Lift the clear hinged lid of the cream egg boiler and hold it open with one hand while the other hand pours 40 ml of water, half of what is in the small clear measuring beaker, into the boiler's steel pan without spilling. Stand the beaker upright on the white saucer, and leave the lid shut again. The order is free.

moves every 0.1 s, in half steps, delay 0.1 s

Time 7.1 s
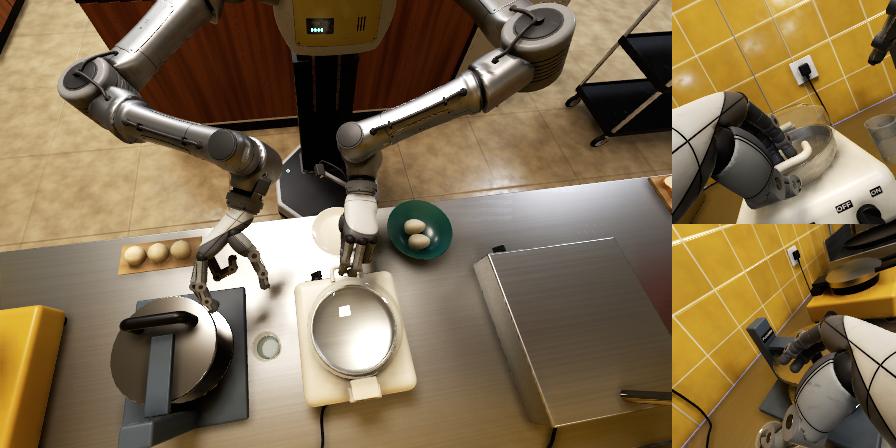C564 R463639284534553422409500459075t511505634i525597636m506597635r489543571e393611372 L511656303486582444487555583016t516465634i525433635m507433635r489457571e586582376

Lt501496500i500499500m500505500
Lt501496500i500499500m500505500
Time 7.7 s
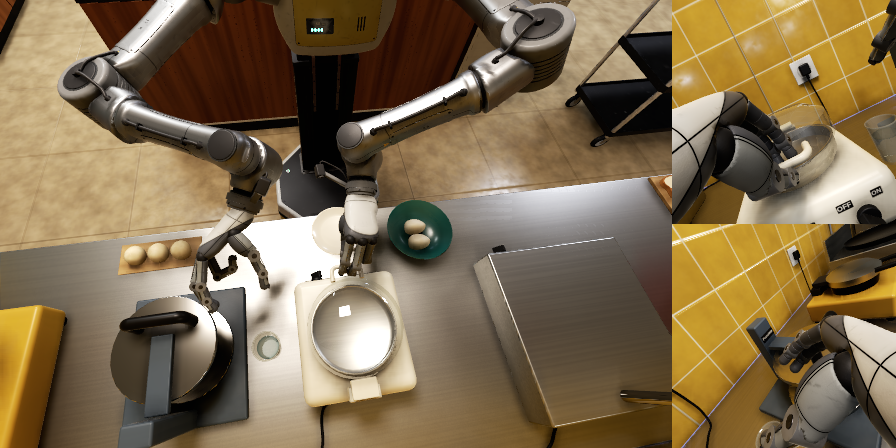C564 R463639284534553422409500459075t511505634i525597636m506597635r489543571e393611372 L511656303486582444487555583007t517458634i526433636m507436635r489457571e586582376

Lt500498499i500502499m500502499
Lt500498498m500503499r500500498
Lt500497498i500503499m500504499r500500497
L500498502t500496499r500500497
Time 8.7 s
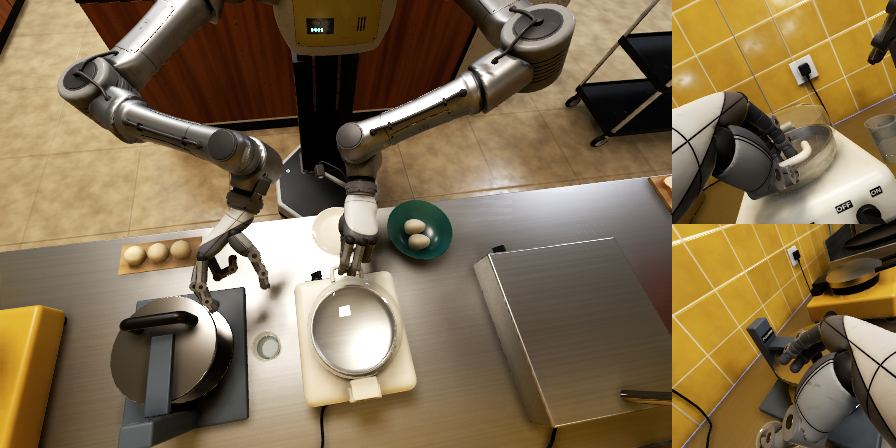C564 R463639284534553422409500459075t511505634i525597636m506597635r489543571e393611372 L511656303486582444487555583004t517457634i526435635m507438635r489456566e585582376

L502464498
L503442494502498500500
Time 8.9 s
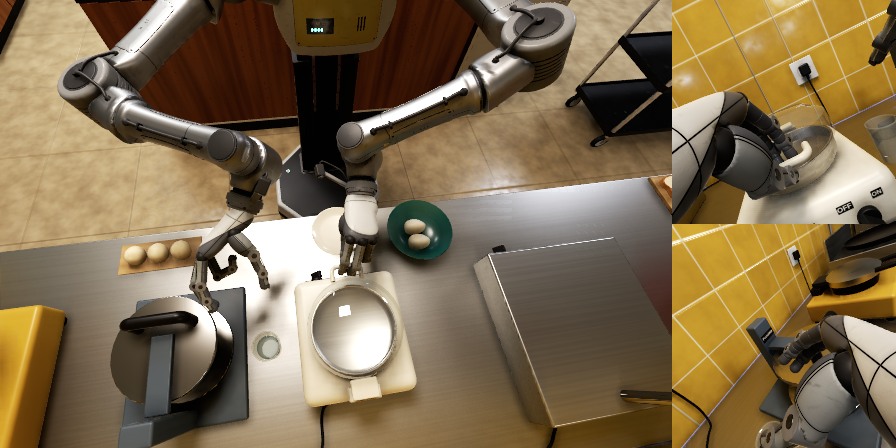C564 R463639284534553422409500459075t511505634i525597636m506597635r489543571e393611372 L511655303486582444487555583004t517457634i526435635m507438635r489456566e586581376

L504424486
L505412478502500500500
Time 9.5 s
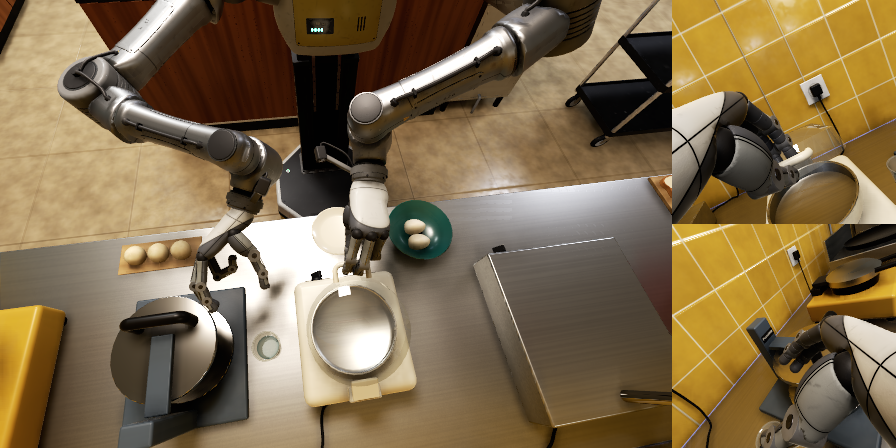C564 R463639284534553422409500459075t511505634i525597636m506597635r489543571e393611372 L512632296486583446487553584003t517457634i526435635m507439635r489456566e587566379

L511422445502500502500
L514426439502500500500
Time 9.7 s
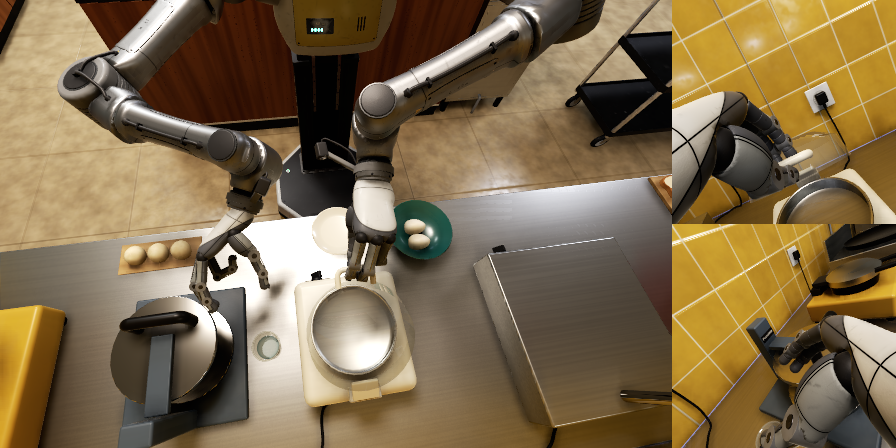C564 R463639284534553422409500459075t511505634i525597636m506597635r489543571e393611372 L513624290486583446486552584003t517457634i526435635m507439635r489456566e587562380

L514434437502500500500
L514440435
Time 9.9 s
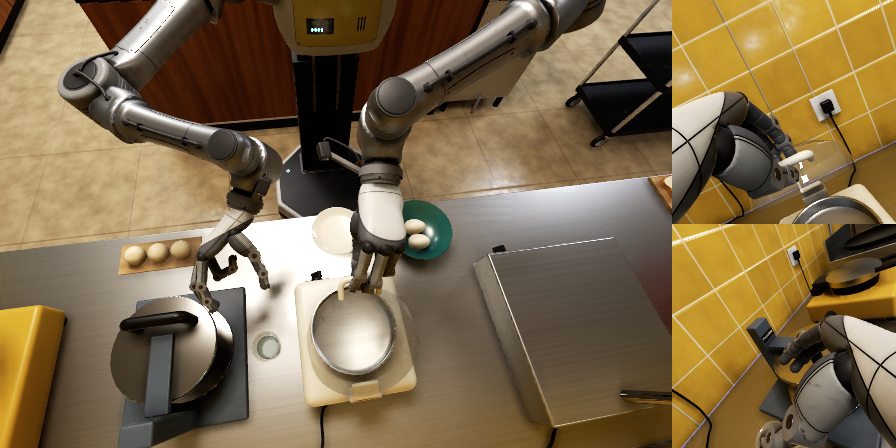C564 R463639284534553422409500459075t511505634i525597636m506597635r489543571e393611372 L514617284486584447486551585003t517456634i526435635m507439635r489456566e586559380

R502500502 L512448435500500502500
R504510500e507498495 L513458441
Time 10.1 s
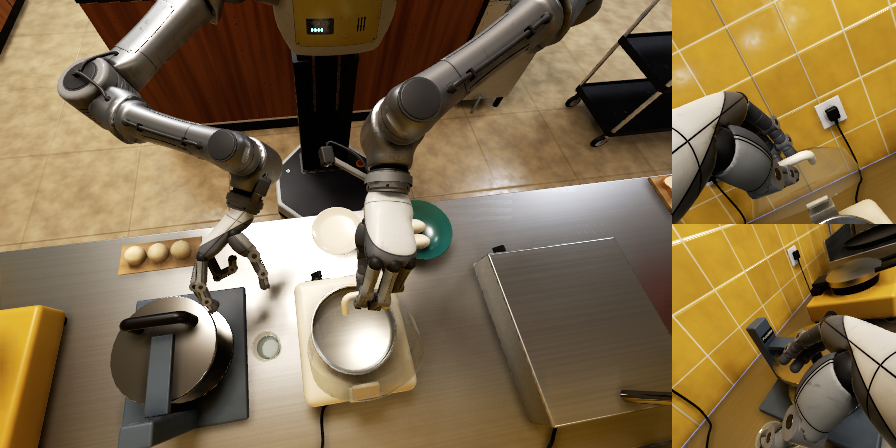C564 R463639283534553422409500460075t511505634i525597636m506597635r489543571e393611372 L515611276486584448486550585003t517456634i526435635m507439635r489456566e583558380

R506524497e509492491 L513466447500500500500
R507540491e516486486 L509476459
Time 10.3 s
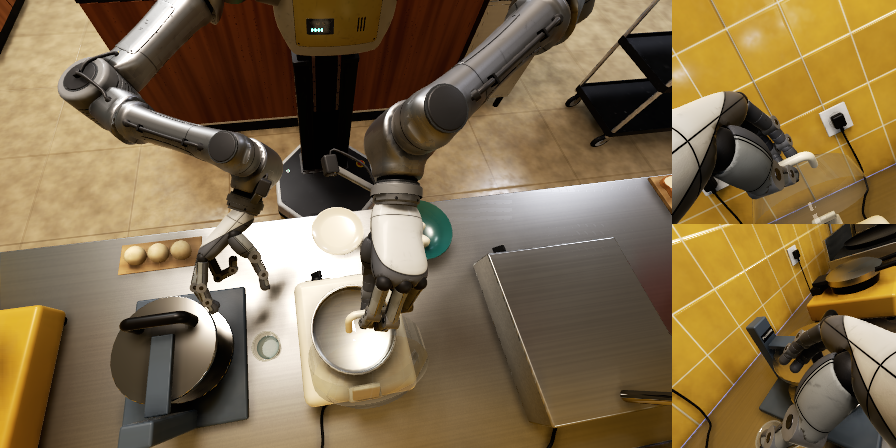C564 R463640283534553422409500459075t511505634i525597636m506597635r489543571e393611372 L516606269486585449486549586004t517457634i526435635m507438635r489456566e580559379

R508554487e525482481 L508482471
R510562485e533478476 L506488485498500502500
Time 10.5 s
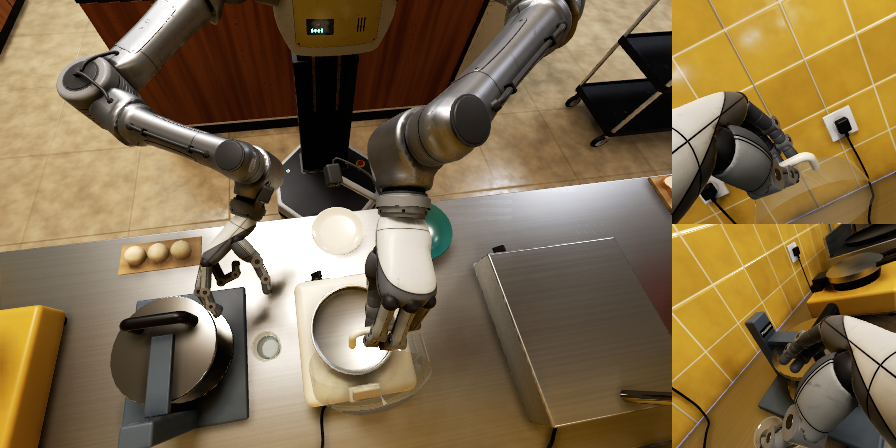C564 R464644282535553422409500459075t511505634i525597636m506597635r489543571e394609371 L517604264486585449486549586004t517457634i526435635m507438635r489456566e577560378

R512566485e537480474
R512568483e544484473 L503496504
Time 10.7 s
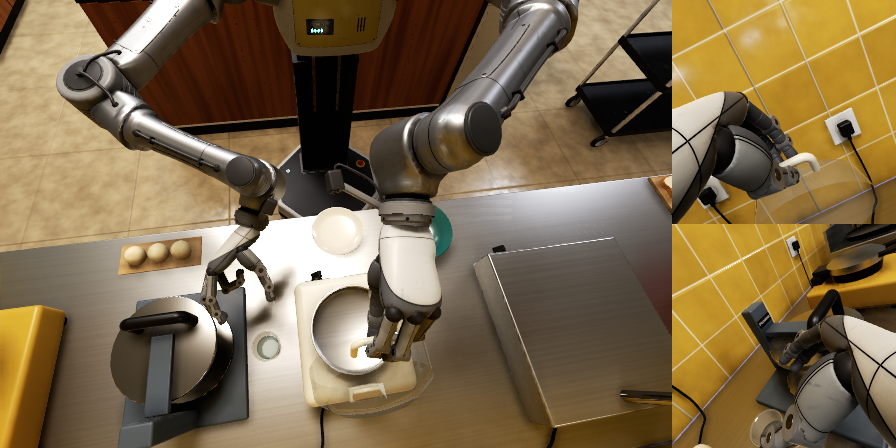C564 R464651280534553422409500460075t511505634i525597636m506597635r489543571e397607369 L518603261486585449486549586005t517458634i526435635m507438635r489456566e576561378

R510568481e550486472
R511566479e556498473
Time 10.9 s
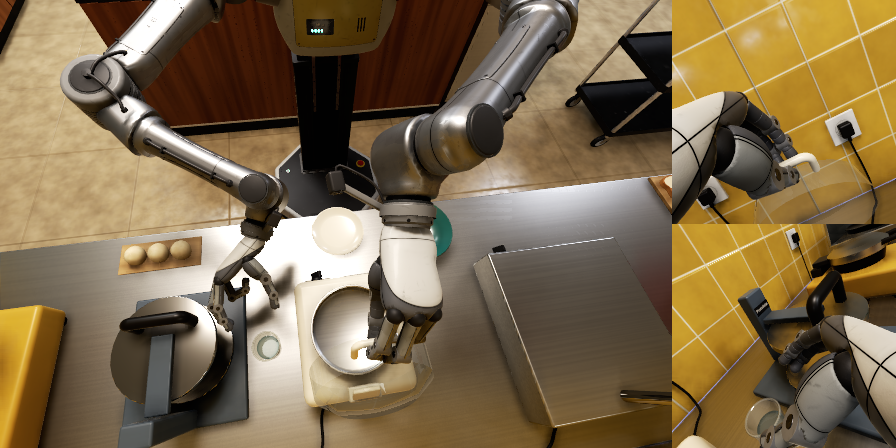C564 R466659278535552422409500459075t511505634i525597636m506597635r489543571e401605366 L518603261485585449486549586005t517458634i526435635m507438635r489456566e576561378

R513562475e558506475
R515552474e559512477
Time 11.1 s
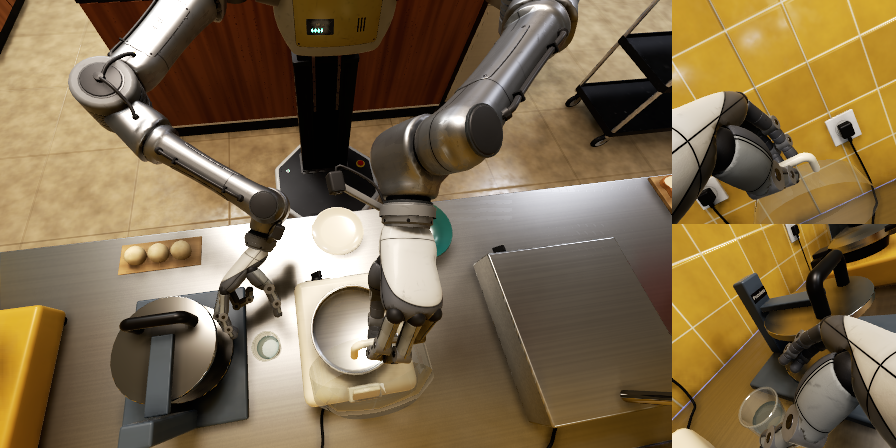C564 R466666275535552422409500459075t511505634i525597636m506597635r489543571e406604363 L518603261485585449486549586005t517457634i526435635m507438635r489456566e576561378

R518542472i500499500m500498500e557516481
R518532472m500499500
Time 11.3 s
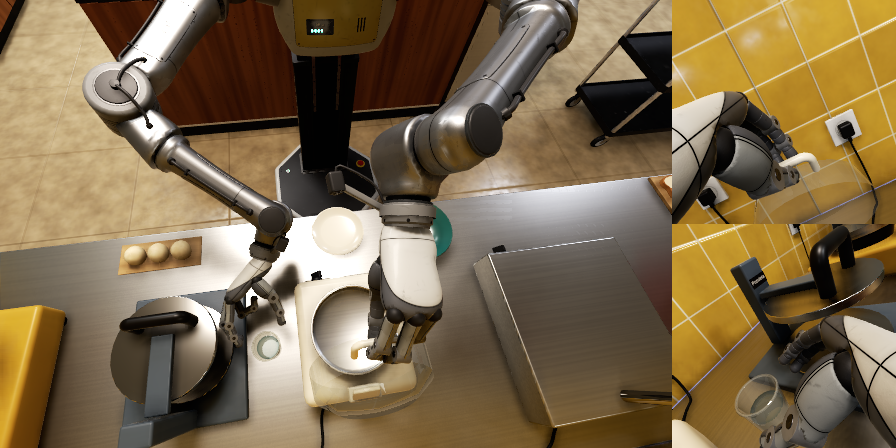C564 R468673272535552422409500459075t511505634i525597636m506597635r489543571e412605361 L518603261485585449486549586005t517457634i526435635m507438635r489456566e576561378

R515522474t500506500i500497500m500497500r500500498
R513514479t500501500r501500500 L501496506
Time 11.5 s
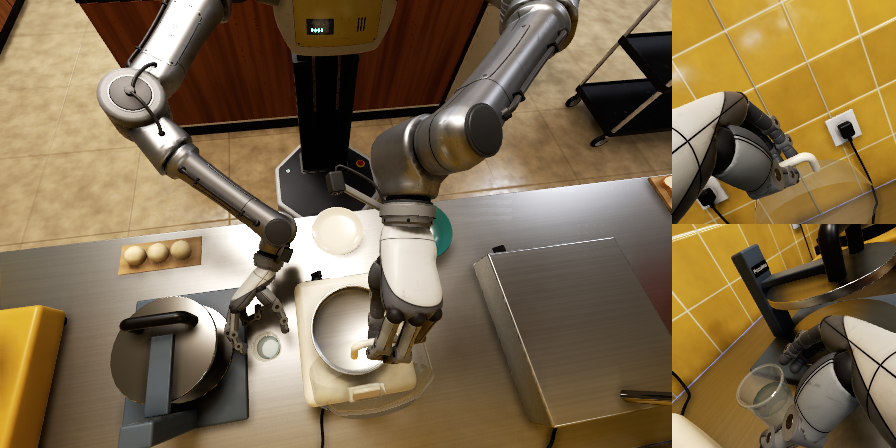C564 R470677268535553422409500459074t511505634i525596636m506595635r489543571e416606360 L518603261485585449486549586005t517457634i526435635m507438635r489456566e576561378

R508508487t501503500i500496500m500497500r500500501
R505502495t500503500m500497500r500500501
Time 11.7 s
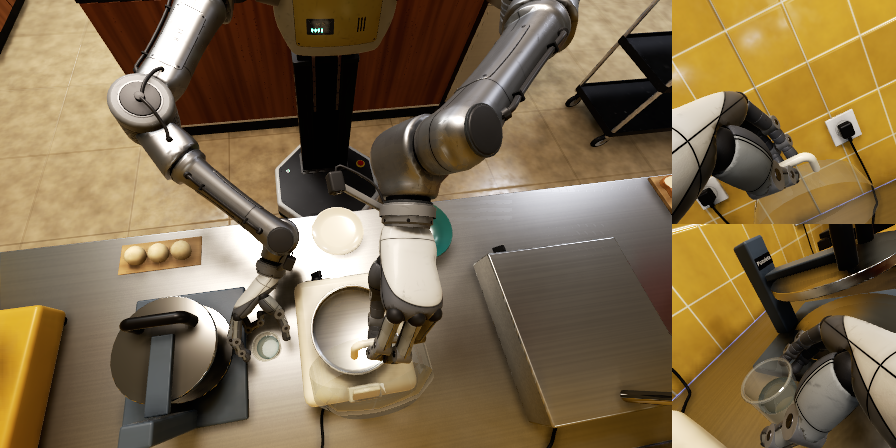C564 R471679265535553422409500459069t512509634i525594636m506594635r489543570e419608359 L518603261485585449486550586005t517457634i526435635m507438635r489456566e576561378

Rt500511499i500494500m500494499r500501497
Rt500500499i501500500m501500500r500501500
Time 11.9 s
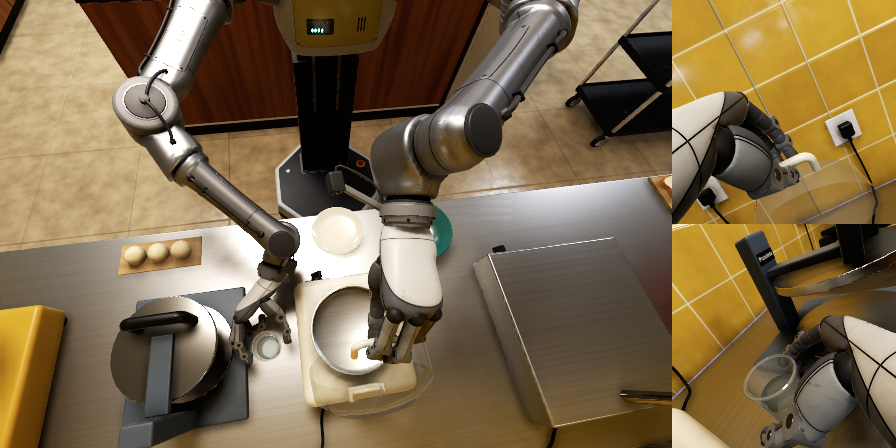C564 R471679264534553422409500459067t512509634i525592636m506592635r489543572e420609359 L518603261485585449486549586005t517457634i526435635m507438635r489456566e576561378

R501496504t500503500i500497500m500497500r500500501
Rt500509500i500493500m500493500r500500499
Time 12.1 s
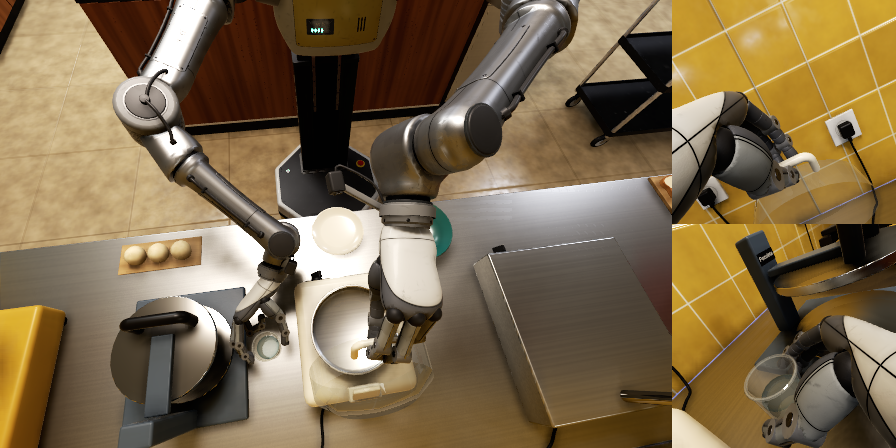C564 R471679264534553422409500459059t513515634i525590636m507589635r489544570e420609359 L518603261486585449486550586005t517457634i526435635m507438636r489456566e576561378

Rt501504500i500497500m500497500r500499501
Rt501504500i500496500m500496500
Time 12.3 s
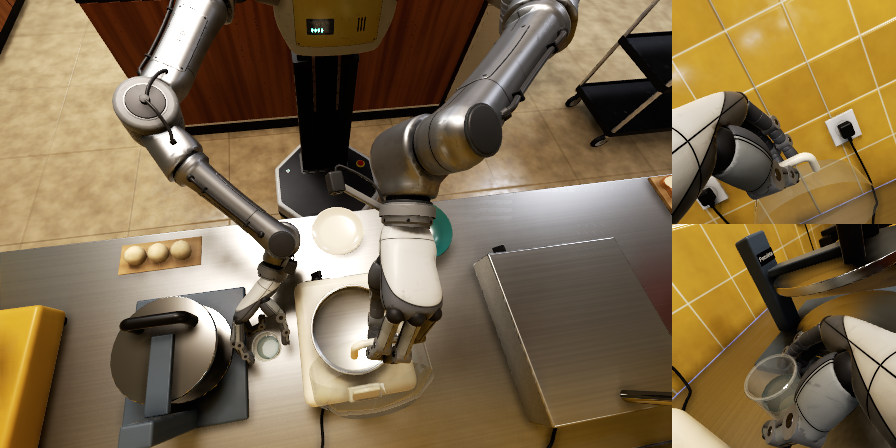C564 R471679264534553422409500459056t513515634i525588636m507588635r489544571e420609359 L518603261485585449486549586005t517457634i526435635m507438636r489456566e576561378

Rt500498500i500495500m500495500
Rt500498500i500495500m500495500
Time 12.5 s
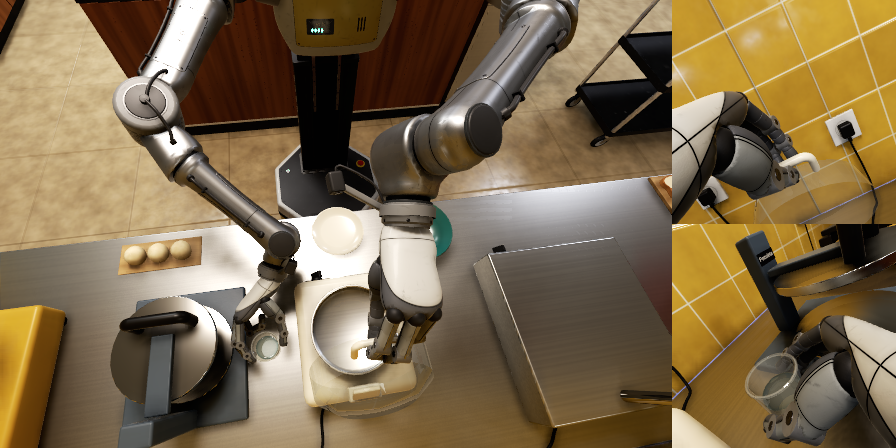C564 R471679264534553422409500459051t513518634i525586636m507586635r489543571e420609359 L518603261485585449486549586005t517457634i526435635m507438636r489456566e576561378

Ri500495500m500495500
Ri500495500m500501500
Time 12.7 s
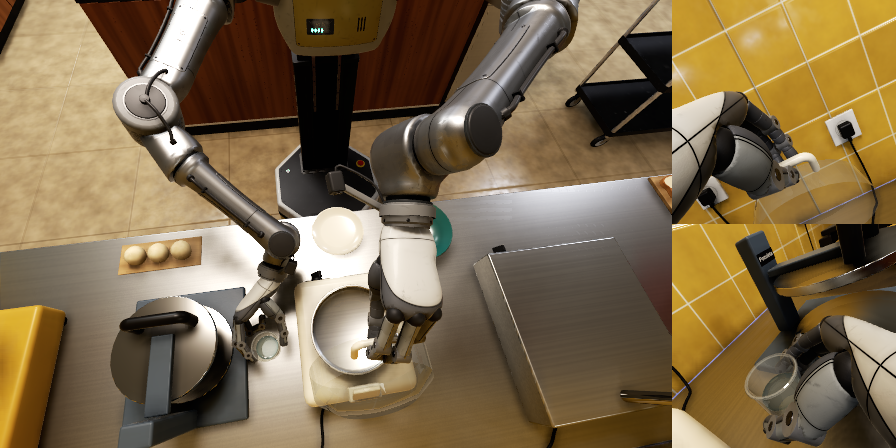C564 R471679264534553422409500459048t513518634i525582636m507582635r489543572e420609359 L518603261485585449486549586005t517457634i526435635m507438636r489456566e576561378

Rt501508499i500496499m500497499r500501499
Rt501516498i499494499m500494499r500500497
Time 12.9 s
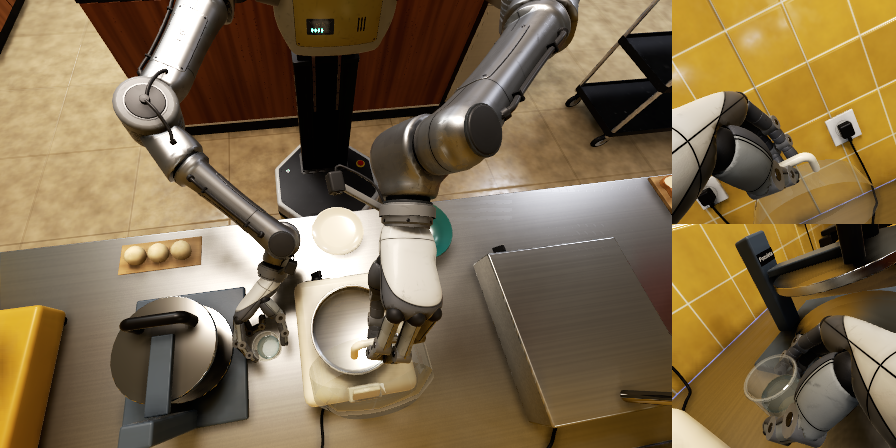C564 R471679264534553422409500459047t513516634i525579636m507580635r489543572e420609359 L518603261485585449486549586005t517457634i526435635m507438636r489456566e576561378

Rt502522496i499492498m500491498r500500497
Rt501519497i499491498r500500497
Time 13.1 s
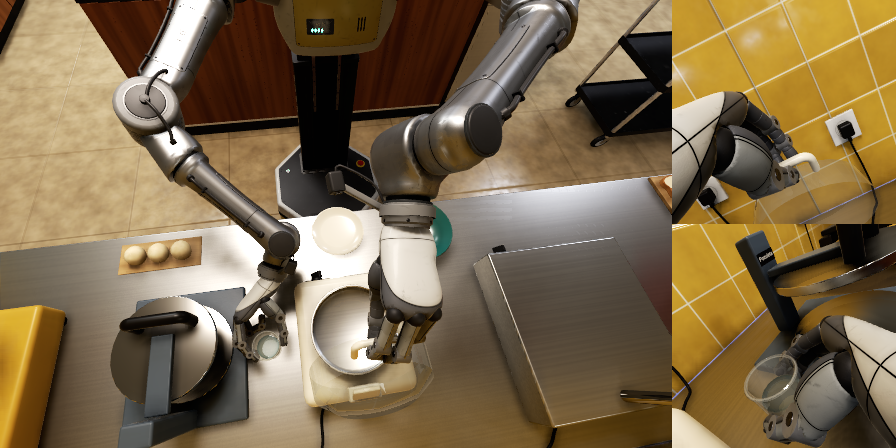C564 R471679264534553422409500459044t513519634i525579635m507580635r489544571e420609359 L518603261485585449486549586005t517457634i526435635m507438636r489456566e576561378

Rt501520496i499489498m500490497r500500497
Rt501519496r500500497
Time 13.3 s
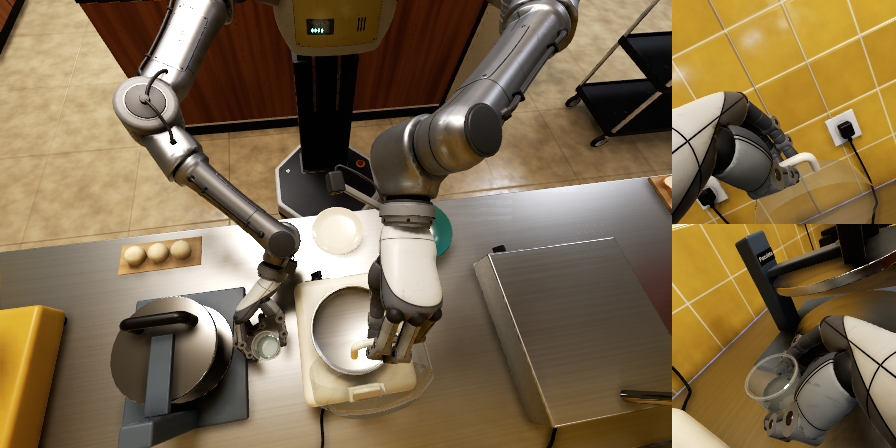C564 R471679264534553422409500459043t514520634i525578635m507580635r489543569e420609359 L518603261485585449486549586005t517457634i526435635m507438636r489456566e576561378

Rt501520496r500500497
Rt501520496r500500497
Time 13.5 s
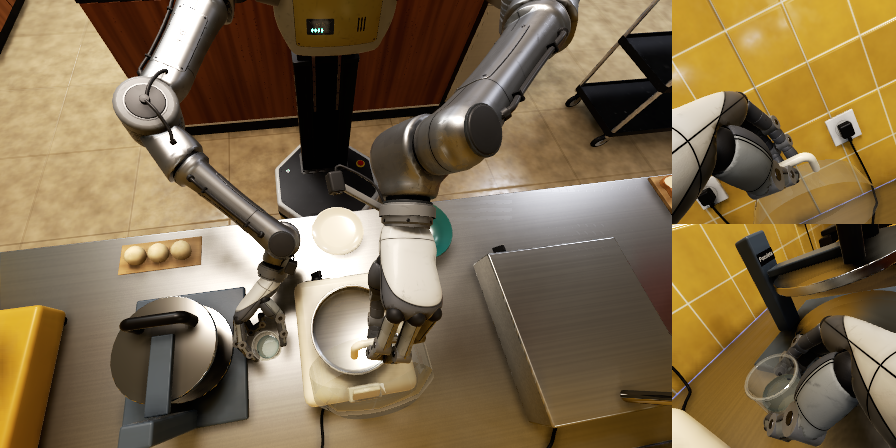C564 R471679264534553423409500459042t514520634i525578635m507579635r489543567e420609359 L518603261485585449486549586005t517457634i526435635m507438636r489456566e576561378

Rt501520496r500501497
Rt501520496r500501497
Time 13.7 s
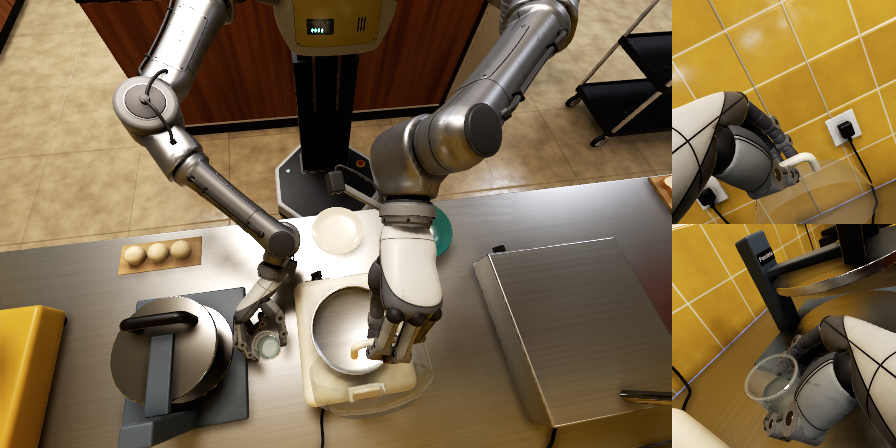C564 R471679264534553422409500459042t514520634i525578635m507579635r489543565e420609359 L518603261485585449486549586005t517457634i526435635m507438636r489456566e576561378

Rt501520496
Rt501520496r500501498
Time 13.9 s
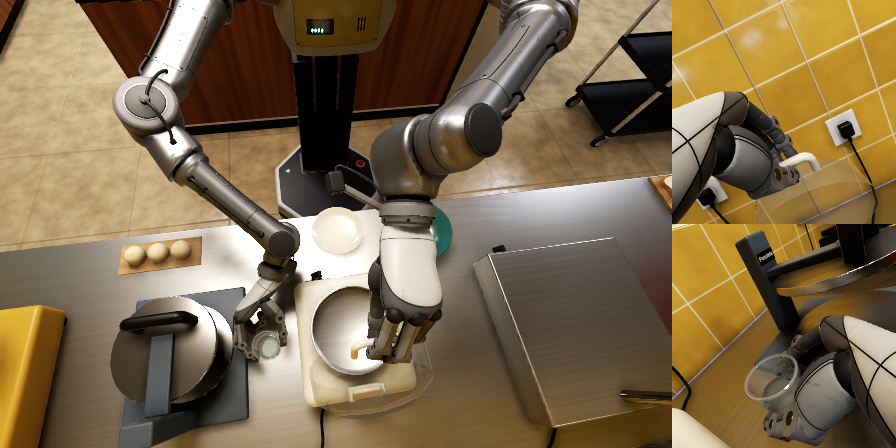C564 R471679264534553422409500459042t514520634i525578635m507579635r489544562e420609359 L518603261485585449486549586005t517457634i526435635m507438636r489456566e576561378

Rt501520496
Rt501520496r500501499
Rt501520496r500502499
Rt501520496
Rt500520496
R501486504t500520496e513490494
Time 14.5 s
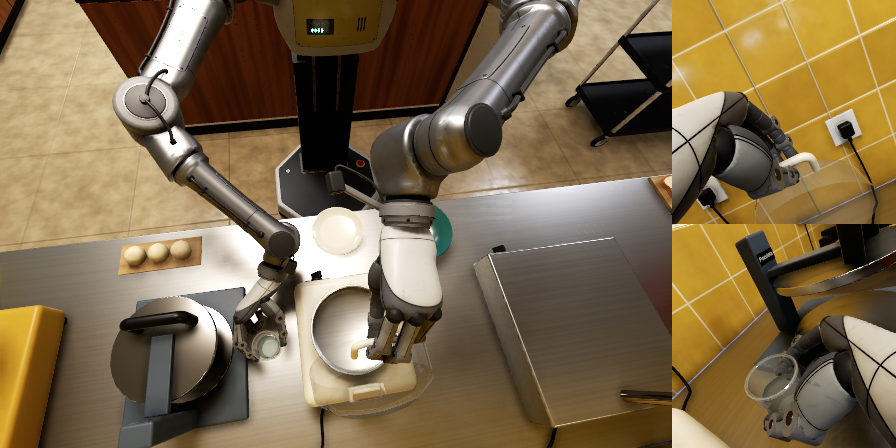C564 R471679264534553422409500459042t514520634i525578635m507579635r489547560e420609359 L518603261485585449486549586005t517457634i526435635m507438636r489456566e576561378

R503470504t500520496e509468493
R502448502t500520496e505456493
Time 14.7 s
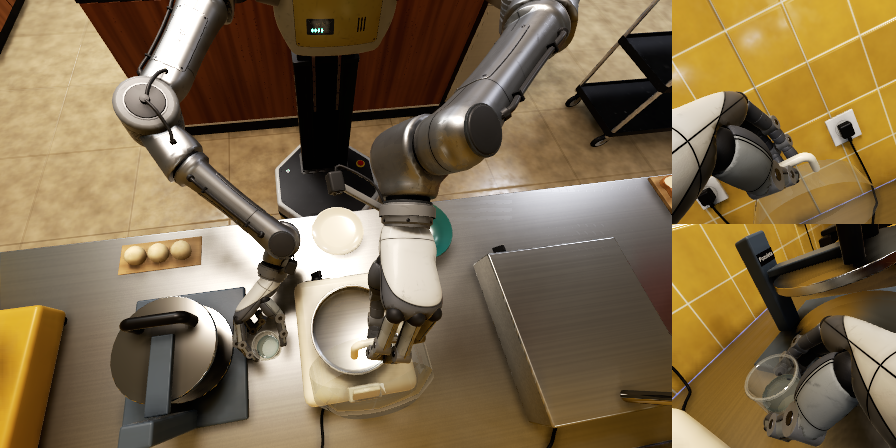C564 R471679264534553422409500459042t514520634i525578635m507579635r489547560e420608359 L518603261485585449486549586005t517457634i526435635m507438635r489456566e576561378

R502430502t500520496e497452496
R501416504t500520496
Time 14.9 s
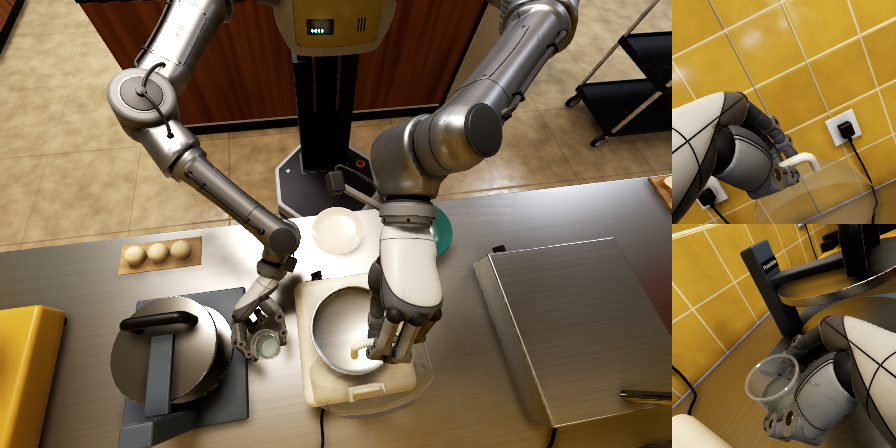C564 R471674264535553422409500459042t514520634i525578635m507579635r489547560e420603358 L518603261485585449486549586005t517457634i526435635m507438635r489456566e576561378

R501410504t500520496
R502412502t500520496
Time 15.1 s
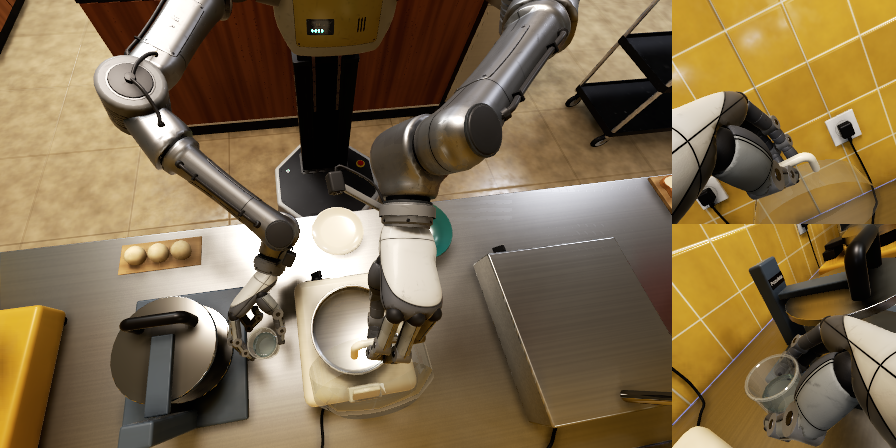C564 R471666264534553422409500460042t514520634i525578635m507579635r489547560e418597358 L518603261485585449486549586005t517457634i526435635m507438635r489456566e576561378

R502418502t500520496
R502428502t500520496
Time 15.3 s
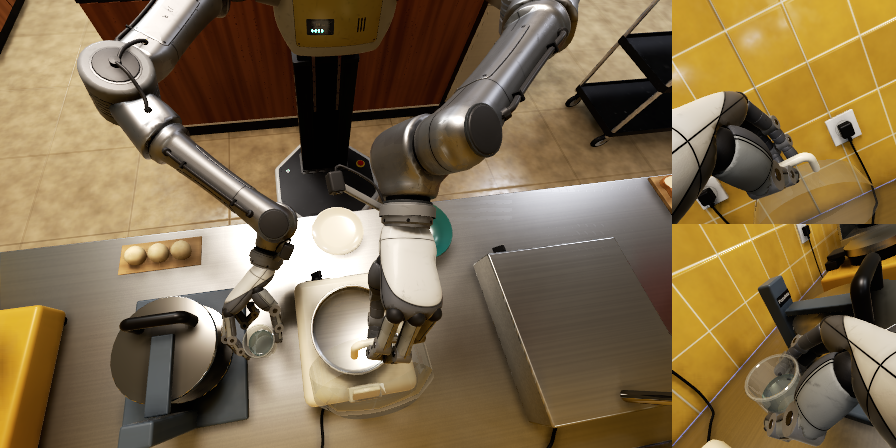C564 R471657264534553422409500459042t514520634i525578635m507579635r489547560e416591359 L518603261485585449486549586005t517457634i526435635m507438635r489456566e576561378

R502440502t500520496
R502458502t500520496
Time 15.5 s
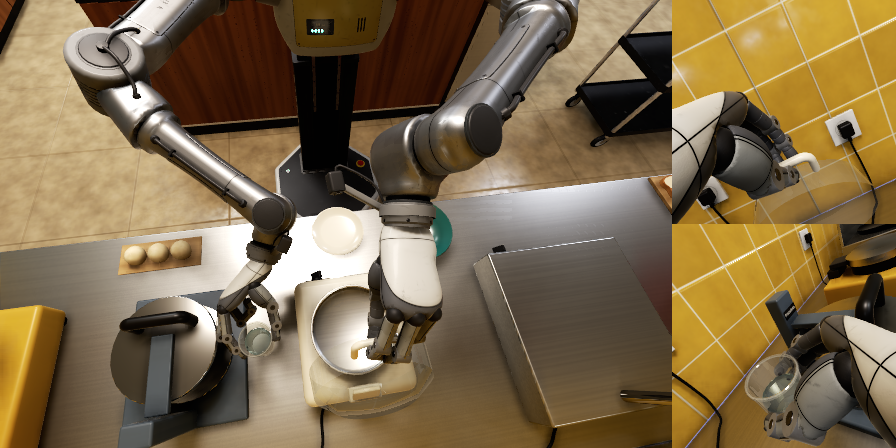C564 R471649264534553422409500460042t514520634i525578635m507579635r489547560e415587359 L518603261485585449486549586005t517457634i526435635m507438635r489456566e576561378

R502476502t500520496
Rt500520496
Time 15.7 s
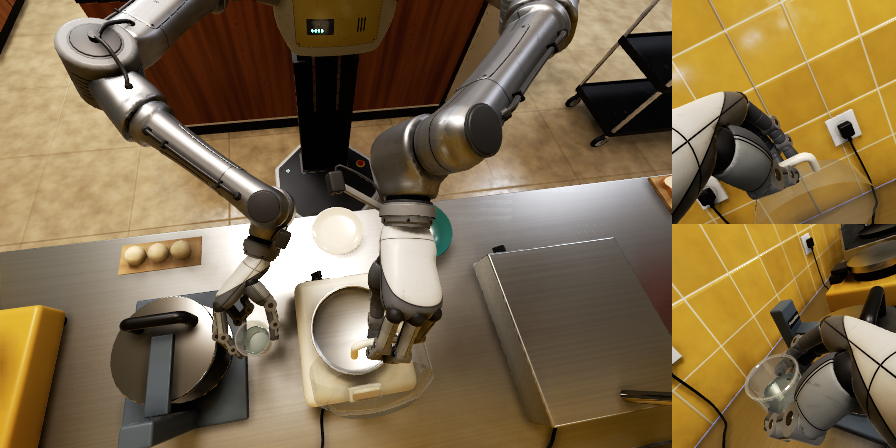C564 R471645264534553422409500460042t514520634i525578635m507579635r489547560e414584360 L518603261485585449486549586005t517457634i526435635m507438636r489456566e576561378

Rt500520496
Rt500520496
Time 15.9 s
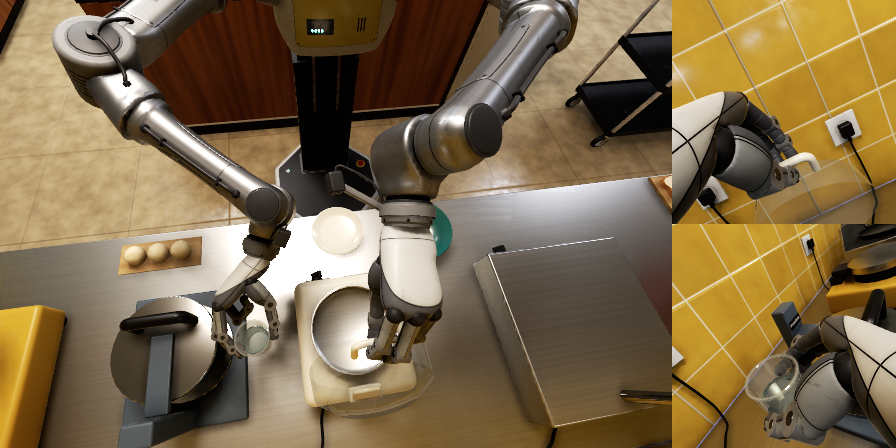C564 R471644264534553422409500459042t514520634i525578635m507579635r489547560e414584360 L518603261485585449486549586005t517457634i526435635m507438635r489456566e576561378

R515498508499496506500t500520496
R539498513500488518500t500520496
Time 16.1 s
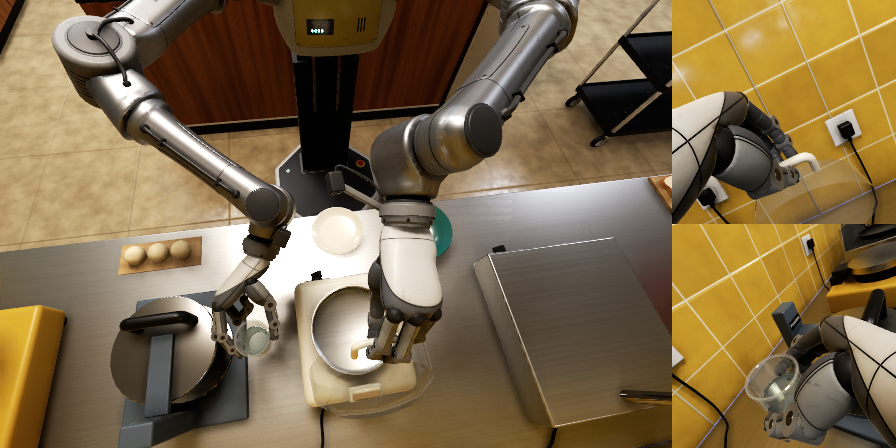C564 R471644264534553422409500459042t514520634i525578635m507579635r489547560e414584360 L518603261485585449486549586005t517457634i526435635m507438635r489456566e576561378

R561498516499482526500t500520496 L503496506
R569498515498480530500t500520496
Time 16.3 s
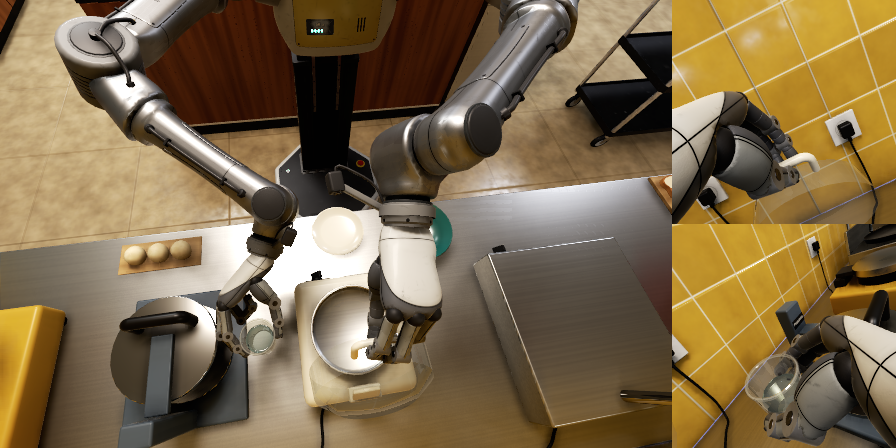C564 R475645265534555424410495456042t514520634i525578635m507579635r489547560e416584359 L518603261486585449486549586005t517457634i526435635m507438635r489456566e576561378

R568500517498480530500t500520496
R568498517498480530500t499520496i499491498
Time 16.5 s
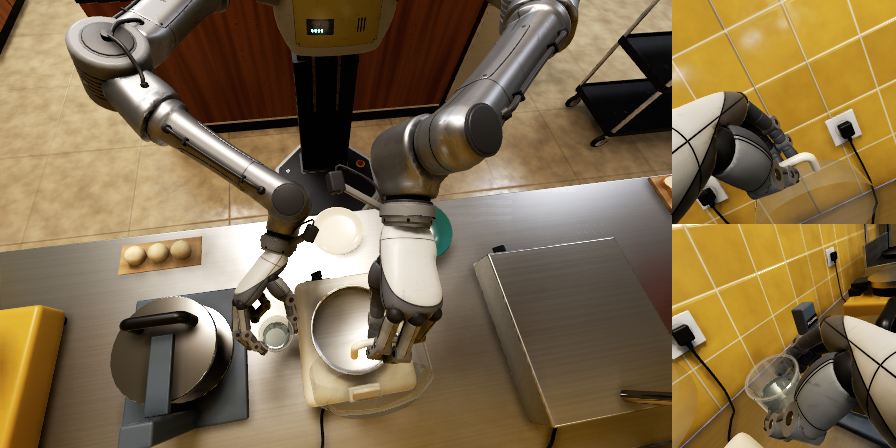C564 R482645266534558426415485450042t514520634i525578635m507579635r489547560e421583358 L518603261485585449486549586005t517457634i526435635m507438636r489456566e576561378

R568498518498480530500t499520496
R568498517498480532500t499520496
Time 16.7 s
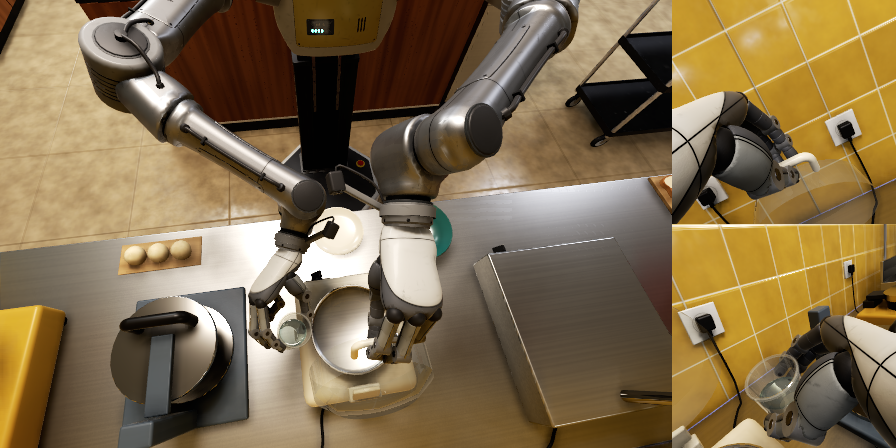C564 R489645268533561428421476444042t514520634i525578635m507579635r489547560e426582356 L518603261485585449486549586005t517457634i526435635m507438636r489456566e576561378

R568498517498480530500t499520496
R568500517498480530500t499520496
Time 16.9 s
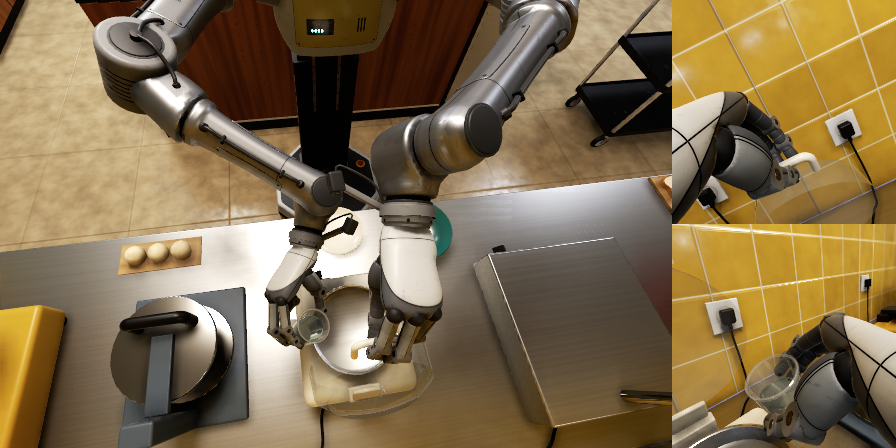C564 R496645269530565430429467438042t514520634i525578635m507579635r489547560e431581356 L518603261485585449486549586005t517457634i526435635m507438636r489456566e576561378

R568498518498480530500t499520496e561490495
R566498518498480530500t499520496
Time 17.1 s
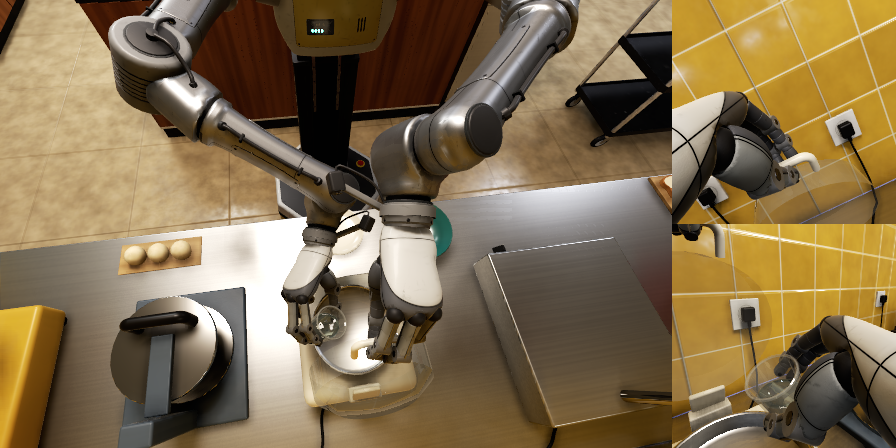C564 R503646271528568432438459433042t514520634i525578635m507579635r489547560e437580355 L518603261485585449486549586005t517457634i526435635m507438636r489456566e576561378

R555498515496486530500t499520496
R531502510494496532500t499520496e561500499
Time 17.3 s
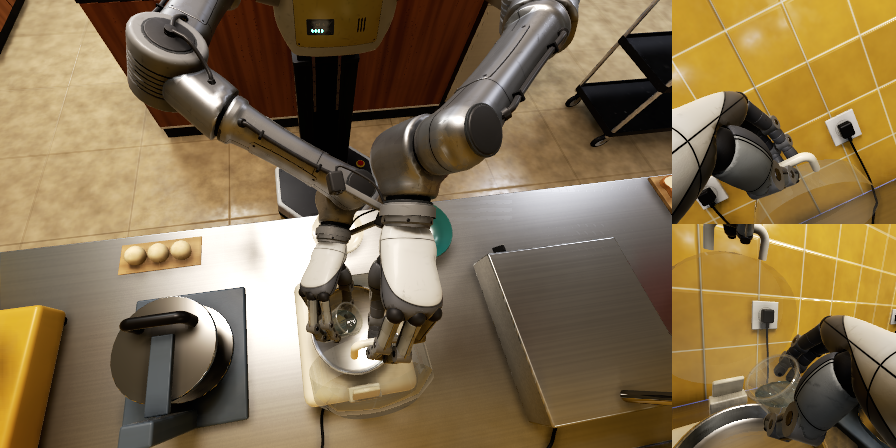C564 R510646272526570434448452429042t514520634i525578635m507579635r489547560e443578355 L518603261485585449486549586005t517457634i526435635m507438636r489456566e576561378

R513502506492502531500t499520496e564490504
R505504505490502529500t499520496e568486506
